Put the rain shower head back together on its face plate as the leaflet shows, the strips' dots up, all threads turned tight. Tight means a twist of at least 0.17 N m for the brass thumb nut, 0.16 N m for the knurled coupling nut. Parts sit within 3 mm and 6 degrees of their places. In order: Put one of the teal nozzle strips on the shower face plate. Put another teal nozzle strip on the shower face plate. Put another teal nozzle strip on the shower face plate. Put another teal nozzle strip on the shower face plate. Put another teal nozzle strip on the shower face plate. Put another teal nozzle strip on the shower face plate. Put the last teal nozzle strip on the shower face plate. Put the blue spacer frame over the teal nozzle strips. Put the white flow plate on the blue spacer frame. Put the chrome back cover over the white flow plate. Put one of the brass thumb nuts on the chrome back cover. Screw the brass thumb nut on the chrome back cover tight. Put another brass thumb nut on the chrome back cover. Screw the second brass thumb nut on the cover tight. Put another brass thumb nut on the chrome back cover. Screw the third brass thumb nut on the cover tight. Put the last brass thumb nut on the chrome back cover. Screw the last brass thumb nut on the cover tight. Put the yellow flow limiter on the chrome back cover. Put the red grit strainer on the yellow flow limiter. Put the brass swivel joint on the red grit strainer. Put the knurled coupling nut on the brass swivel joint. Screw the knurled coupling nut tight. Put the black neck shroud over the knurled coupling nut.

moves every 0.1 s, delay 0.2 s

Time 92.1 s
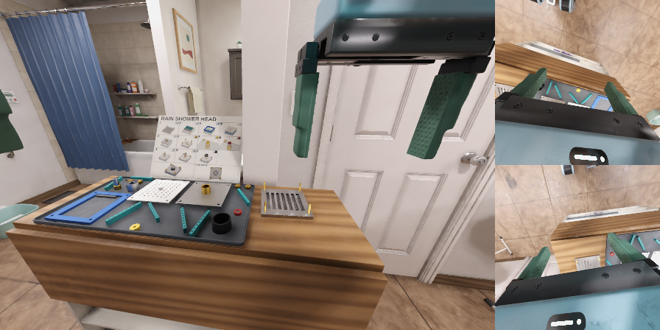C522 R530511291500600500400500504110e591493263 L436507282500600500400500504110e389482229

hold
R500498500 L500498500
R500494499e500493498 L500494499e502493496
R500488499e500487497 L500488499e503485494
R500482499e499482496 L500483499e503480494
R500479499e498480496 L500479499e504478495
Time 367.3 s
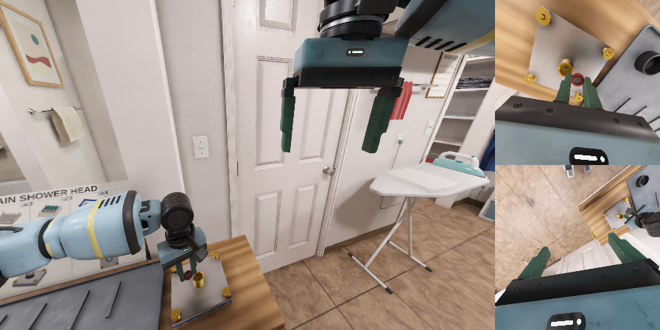C522 R530516309500600500400500504110e588497272 L461613331499600500417499444022e395555291

L503504503500502500500
hold
hold
hold
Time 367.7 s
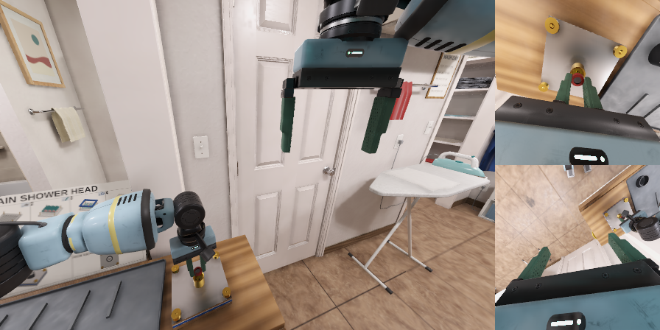C522 R530516309500600500400500504110e588497272 L465614334500600500412500453022e399555294

hold
L499502499
L499505498500501500500
L500506498
L500506499
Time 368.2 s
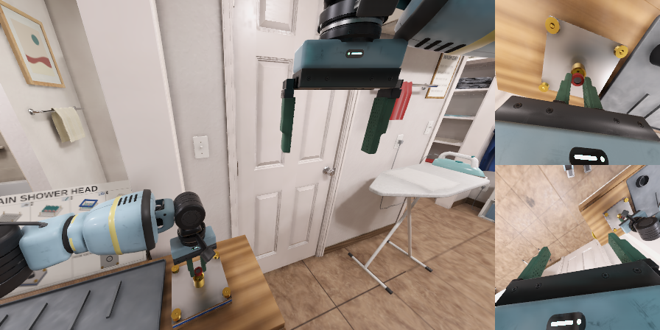C522 R530516309500600500400500504110e588497273 L465615334500600500412500453022e399555294

L500505500
L500505500
L500505500
L500505500
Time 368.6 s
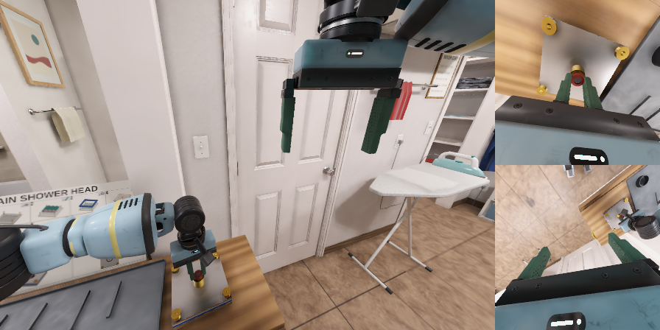C522 R530516309500600500400500504110e588497272 L465617334500600500411500454022e399556293

L500503500
hold
hold
L500500500500500500510
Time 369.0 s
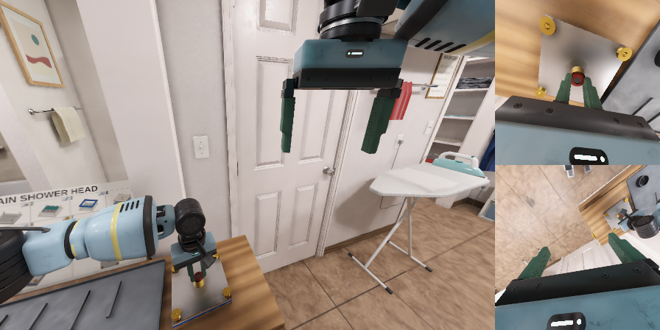C522 R530516309500600500400500504110e588497272 L465619334500600500411500454022e399557293

L500500500500500500508
hold
hold
hold
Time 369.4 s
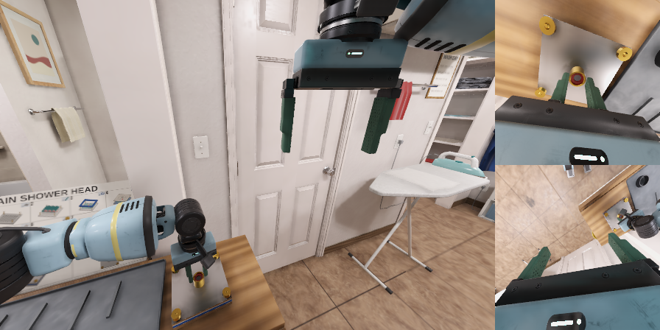C522 R530516309500600500400500504110e588497272 L465619334500600500411500454030e399557293

hold
L498491500
L493483498
L477486493
L459494488500499500500
L447499486e457497470
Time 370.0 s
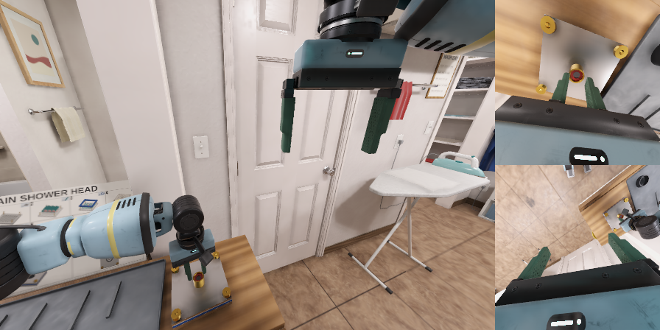C522 R530516309500600500400500504110e588497272 L463616334500600500411500454030e398556293

L442500484e456496465
L440500483e458497461
L440500483e462498459
L440499484
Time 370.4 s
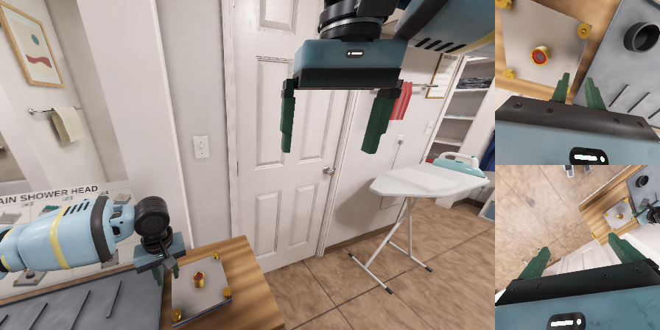C522 R530516309500600500400500504110e588497272 L443614328500600501412500453030e381554281

L440500483499499500500
L440500483
L441500483
L441500484
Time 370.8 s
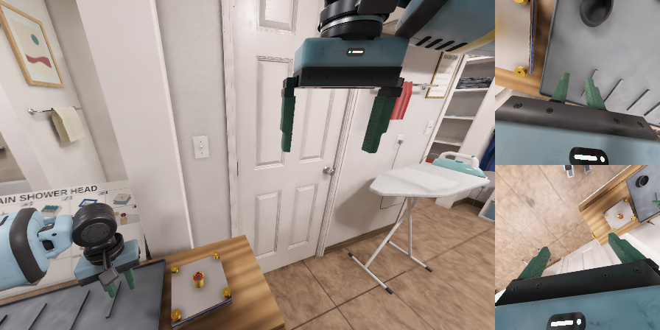C522 R530515309500600500400500504110e588497272 L416614321500600500412501453030e365553262

L440500483
L440500483
L440500484
L440500484500499501500
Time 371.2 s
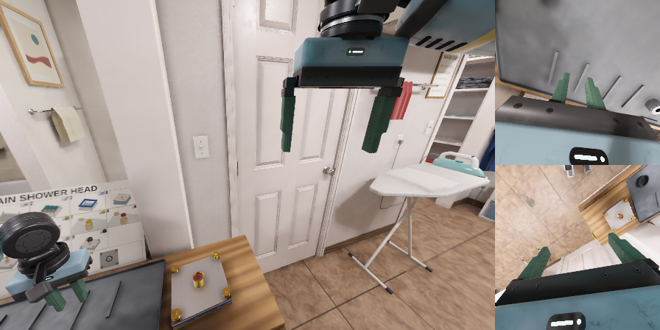C522 R530515309500600500400500504110e588497272 L390614314501600500412501453030e357553243

L440500483
L440500483
L440500483
L441500483499499500500
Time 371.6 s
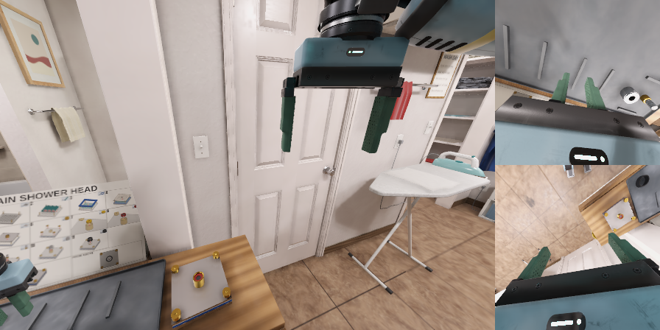C522 R530515309500600500400500504110e588497272 L364614307500600500412501452030e354552230

L441500483
L441500484
L442499484
L448500486
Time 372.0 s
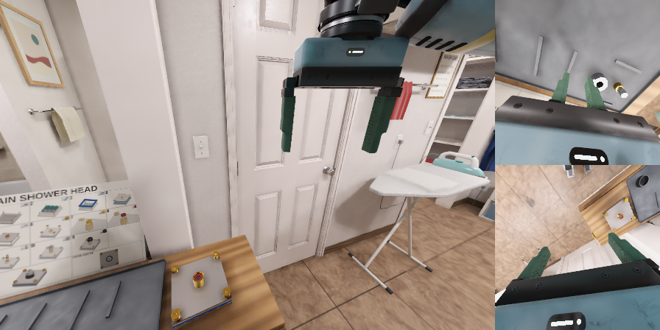C522 R530515309500600500400500504110e588497272 L341614300501600500413501451030e354552224

L456501488
L469502492
L480503495
L489504498
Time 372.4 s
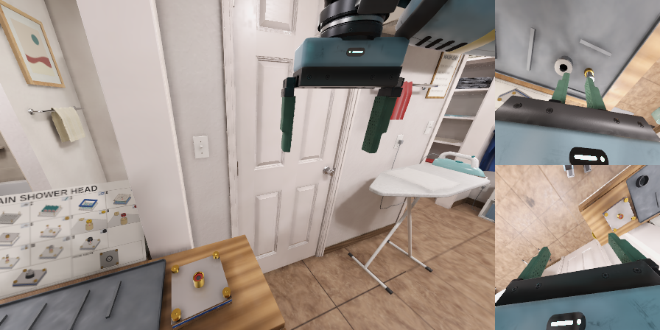C522 R530515309500600500400500504110e588497272 L315614293501600500413501451030e354552227

L495504499500499501500
L499503500
hold
hold
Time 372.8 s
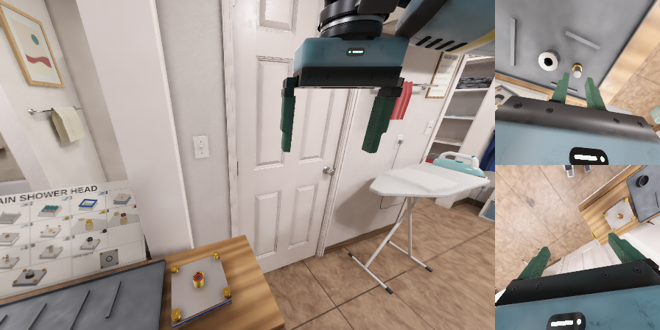C522 R530515309500600500400500504110e588497272 L309616292501600500413501451030e354553229

L500506501
L500512501
L501513500500501501500
L501511499
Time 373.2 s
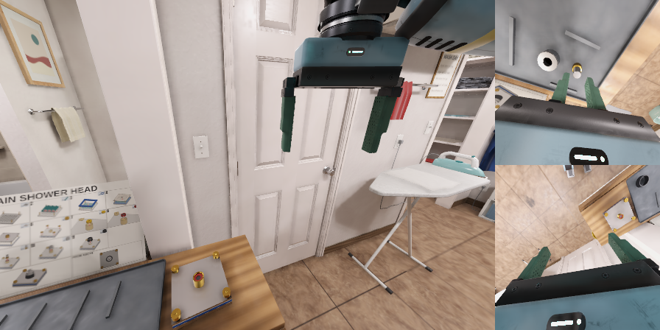C522 R530515309500600500400500504110e588497272 L309616292500600500413500451030e354553230

L500509500
L500509500
L500509500
L500508500
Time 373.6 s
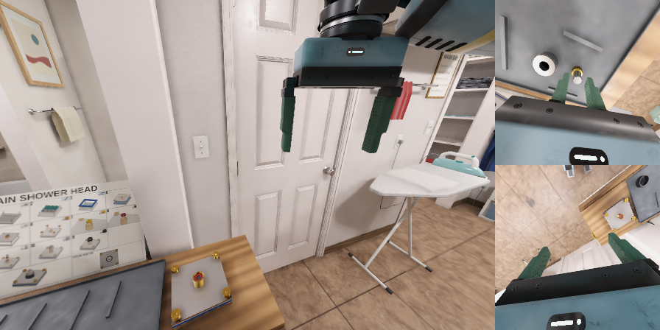C522 R530515309500600500400500504110e588497272 L309622292500600500413500451030e354554230

L500505500
hold
hold
L500500500500500500470
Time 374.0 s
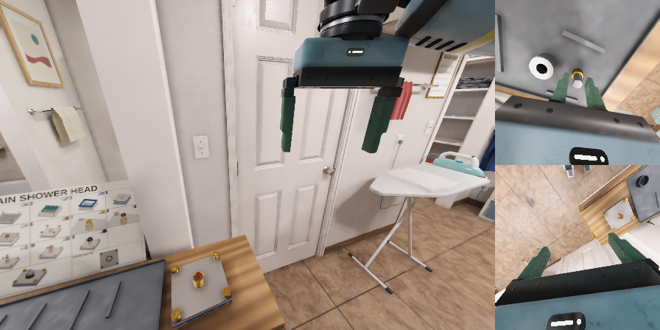C522 R530515309500600500400500504110e588497272 L309625292500600500413500451030e354554231

hold
hold
hold
hold
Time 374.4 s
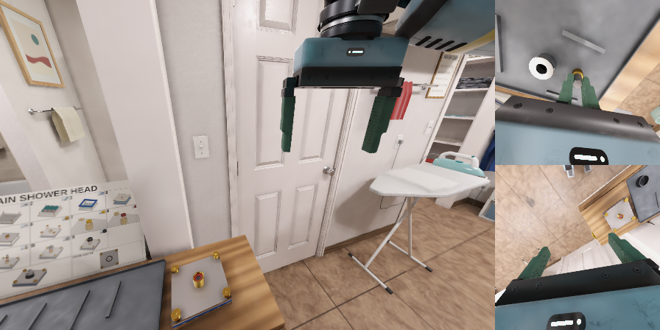C522 R530515309500600500400500504110e588497272 L309625292500600500413500451016e354554231

hold
L500490500
L501478500
L506464502
L516458505
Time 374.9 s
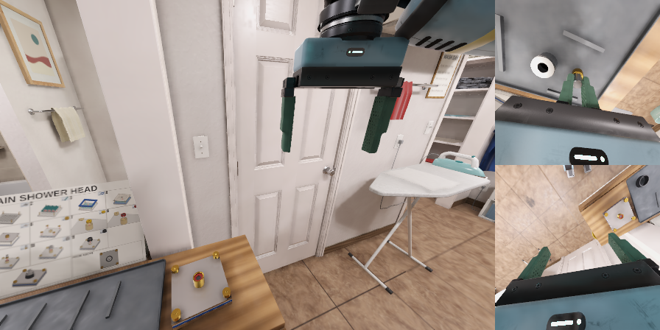C522 R530515309500600500400500504110e588497272 L309624292500600500413500451016e354554230

L535470510500501499500
L553487515500502499500
L561496518500503500500
L563499518
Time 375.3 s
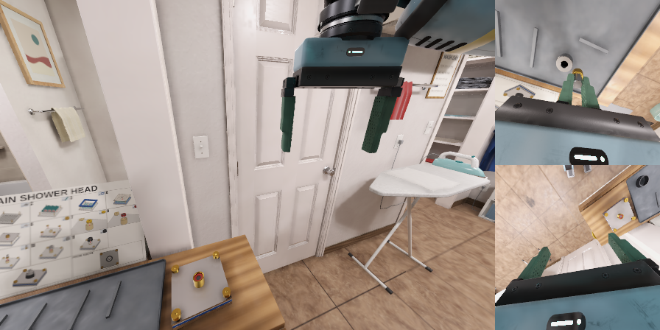C522 R530515309500600500400500504110e588497272 L320608295500600500412500452016e354551225

L564500518500502499500
L564500518500503498500
L564500518
L564499519500502499500
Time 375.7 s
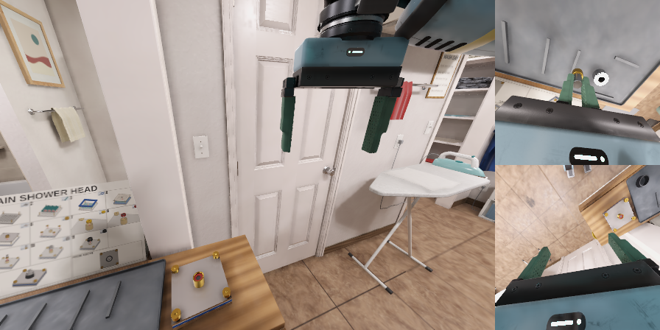C522 R530515309500600500400500504110e588497272 L347607302499600500410499456016e354551224

L564499518500503499500
L564500518
L563499518500502500500e508504537
L563499518500503500500e511502540
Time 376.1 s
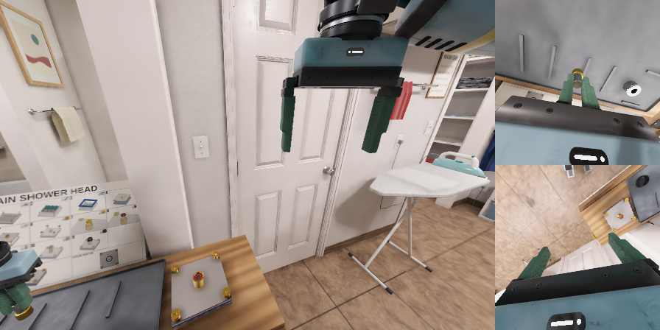C522 R530515309500600500400500504110e588497272 L375607309500600500409500459016e355553233

L563498518500503499500e514503542
L563500517500502499500e518505544
L563499517500502499500e522505545
L563498518500503500500e526504546
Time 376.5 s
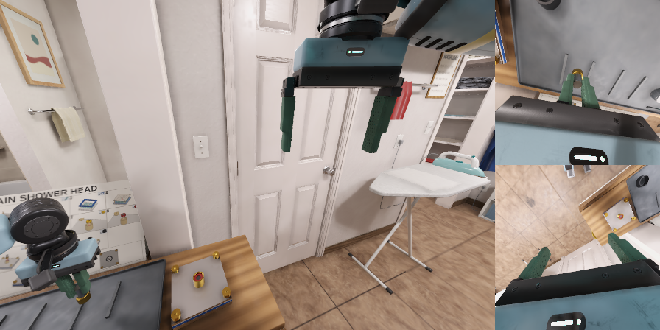C522 R530515309500600500400500504110e588496272 L402606317500600500408500462016e359554250

L563499518500503500500e531504547
L563499518e535503545
L562499518500502499500e539502543
L561499517500503499500
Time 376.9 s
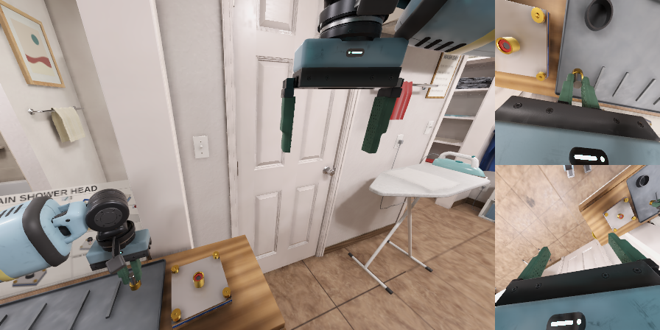C522 R530516309500600500400500504110e588496272 L430606324500600500406500465016e371556270

L556499515
L549498514501502500500
L536501510
L523503506
